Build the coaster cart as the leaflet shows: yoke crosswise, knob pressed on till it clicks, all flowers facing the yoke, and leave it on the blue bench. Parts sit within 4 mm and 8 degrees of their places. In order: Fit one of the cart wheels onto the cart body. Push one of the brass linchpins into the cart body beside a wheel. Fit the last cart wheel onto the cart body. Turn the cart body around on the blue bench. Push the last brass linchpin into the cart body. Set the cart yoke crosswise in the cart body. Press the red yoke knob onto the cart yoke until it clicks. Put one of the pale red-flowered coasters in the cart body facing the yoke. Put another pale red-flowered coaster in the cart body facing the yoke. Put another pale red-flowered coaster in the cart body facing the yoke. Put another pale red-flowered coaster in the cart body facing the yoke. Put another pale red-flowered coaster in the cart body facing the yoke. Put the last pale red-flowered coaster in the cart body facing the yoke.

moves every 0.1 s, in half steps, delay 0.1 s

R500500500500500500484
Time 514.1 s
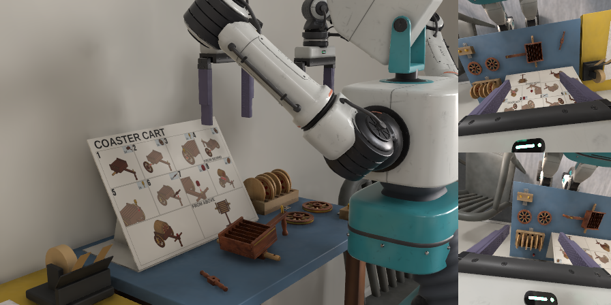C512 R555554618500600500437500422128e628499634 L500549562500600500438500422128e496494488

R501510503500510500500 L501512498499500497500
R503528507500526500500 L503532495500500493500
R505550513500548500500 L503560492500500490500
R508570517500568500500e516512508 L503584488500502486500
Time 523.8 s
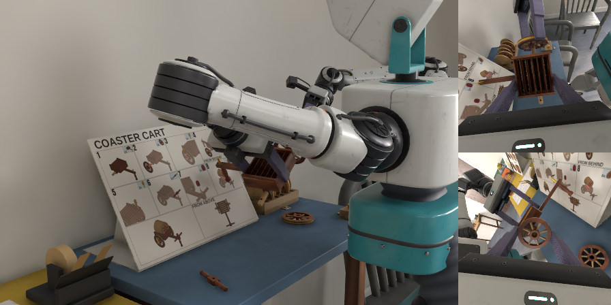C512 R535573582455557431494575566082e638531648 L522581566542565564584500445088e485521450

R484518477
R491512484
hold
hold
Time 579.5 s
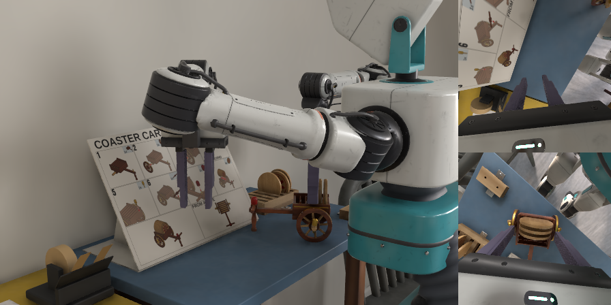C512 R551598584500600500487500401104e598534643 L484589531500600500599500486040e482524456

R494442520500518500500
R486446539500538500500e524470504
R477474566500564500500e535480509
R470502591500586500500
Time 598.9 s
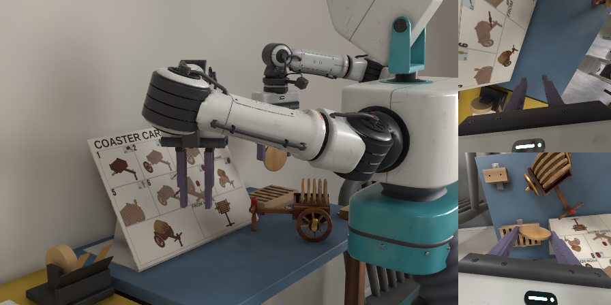C512 R532581613499600501432500426080e600528642 L484589531500600500599500486040e482524456

R533492387498422499500e476486486
R522524399498438499500
R513552420498458499500
R515554450498478499500
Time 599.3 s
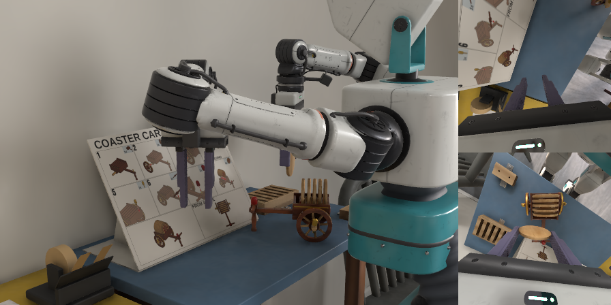C512 R538583590499600500480500402080e593528639 L484589531500600500599500486040e482524456

R518540476500492500500
R512520493
hold
hold
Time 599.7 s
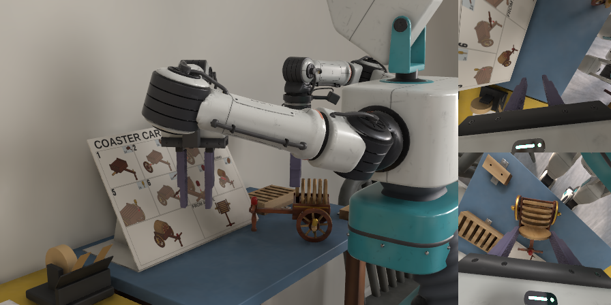C512 R541590585499600500486500401080e592531640 L484589531500600500599500486040e482524456

hold
R502506501
R502514501
R502518501
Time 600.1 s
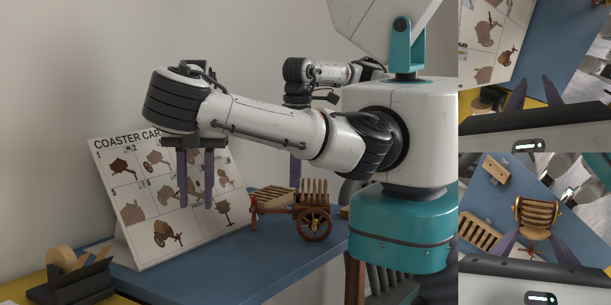C512 R541591586499600500486500401080e593531640 L484589531500600500599500486040e482524456

R500518500
R500520500
R500524500
R500524500
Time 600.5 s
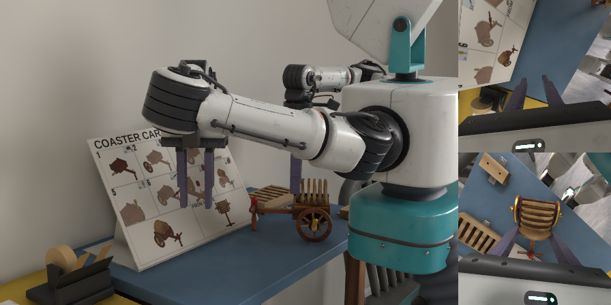C512 R541596586499600500486500401080e592534640 L484589531500600500599500486040e482524456

R500520500
R500512500
hold
hold
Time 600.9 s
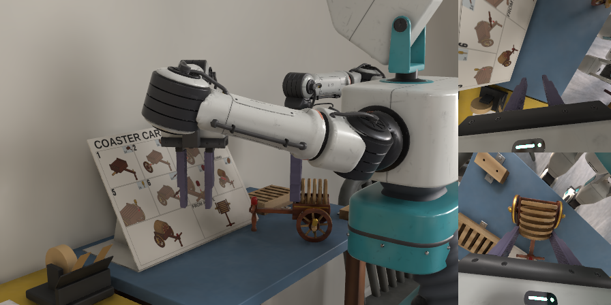C512 R541599586499600500486500401080e592536641 L484589531500600500599500486040e482524456

hold
R500498500498498499524
hold
R500500500500500500500
hold
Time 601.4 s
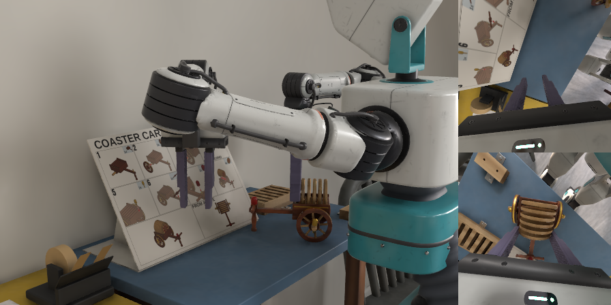C512 R541599586500600500487500401090e593536641 L484589531500600500599500486040e482524456

hold
hold
R500490500
R500472500
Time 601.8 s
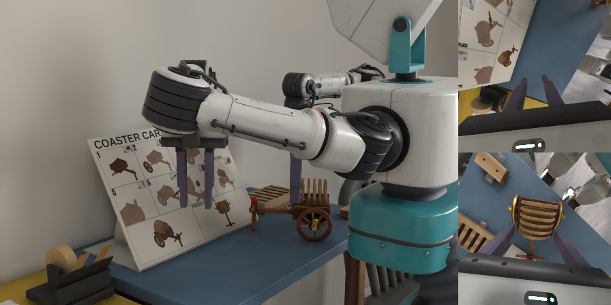C512 R541599586500600500487500401104e593535641 L484589531500600500599500486040e482524456

R502452501
R505438503
R517432514
R537434530e547464513
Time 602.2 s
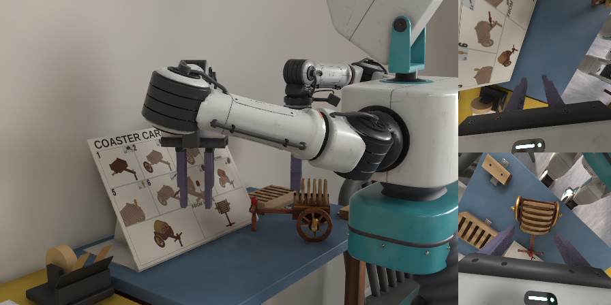C512 R542587586499600500487500401104e595529641 L483589531500600500599500486040e482524456

R552438540e564470519
R560442543
R552454538
R536468529e545488509
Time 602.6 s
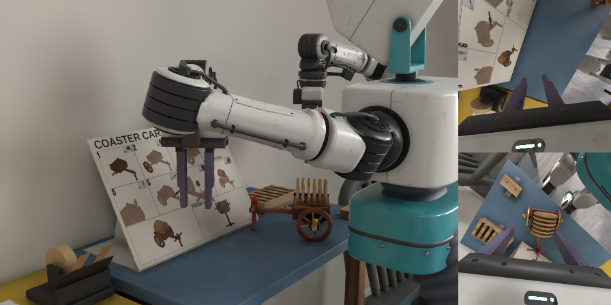C512 R553574595499600500487500401104e609525645 L484589531500600500599500486040e482524456

R522480517e529484503
R510492507
hold
hold
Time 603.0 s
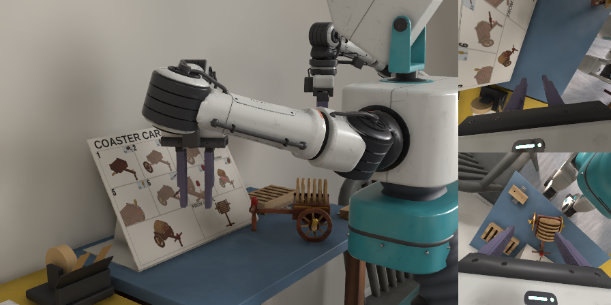C512 R557570598499600500487500401104e613523645 L484589531500600500599500486040e482524456

hold
hold
hold
hold
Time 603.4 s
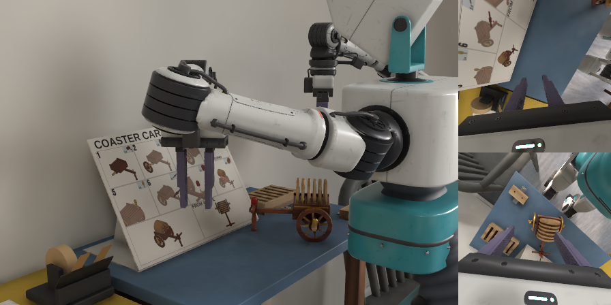C512 R557570598499600500487500401104e613523645 L484589531500600500599500486040e482524456

hold
hold
hold
hold
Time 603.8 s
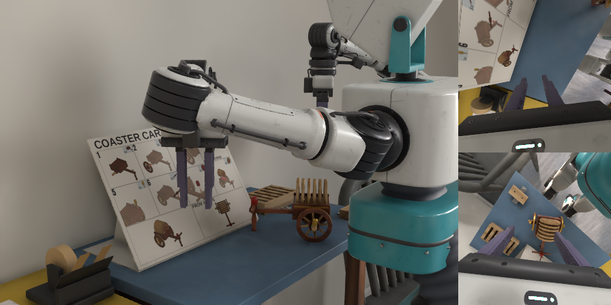C512 R557570598499600500487500401104e613523645 L484589531500600500599500486040e482524456

done
